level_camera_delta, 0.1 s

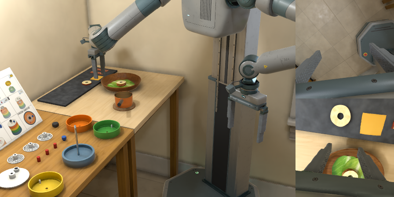R -306 802 2079, 1 100 0, 42 0 91, 68. L 343 724 1239, 0 100 0, -60 0 80, 128. Base. Camera 877, -1 42 91, 100 3 0

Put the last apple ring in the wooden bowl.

R436500509500500502500 L500500500 B500500500
